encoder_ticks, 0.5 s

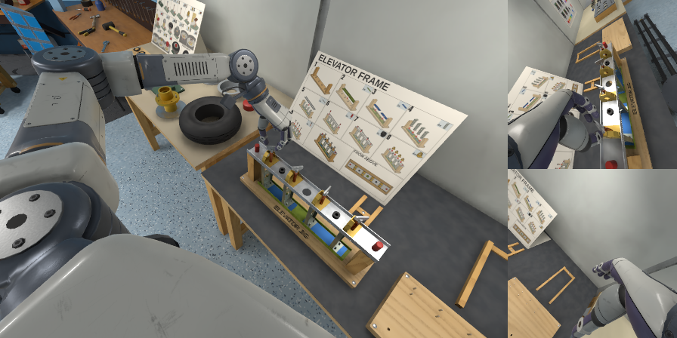R joints 114 89 -65 107 -86 102 -161, 392 -470 557, 0 0 -100, 100 0 0, 96, tips 15 -12 123, 21 106 124, 4 106 125, -13 107 122, -28 104 102. L joints 86 62 -94 96 117 -59 -56, 520 251 241, -1 1 -100, -17 98 1, 22, tips 15 -28 125, 24 -65 126, 6 -65 125, -10 -40 66, -21 -39 60. Torso joints 857. Base. Camera 112 42 701, 51 34 -79, 56 -83 0
3349,3063,1314,3269,1066,3212,211,96,15,-12,123,21,106,124,4,106,125,-13,107,122,-28,104,102,3023,2756,974,3144,3378,1379,1411,22,15,-28,125,24,-65,126,6,-65,125,-10,-40,66,-21,-39,60,857,0,0,2048

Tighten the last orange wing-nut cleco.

3351,3062,1313,3269,1066,3214,211,96,15,-12,123,21,106,124,4,106,125,-13,107,122,-28,104,102,3080,2833,892,3353,2913,1549,2226,21,15,-29,125,23,-65,125,6,-65,125,-10,-40,66,-21,-39,60,856,0,0,2048
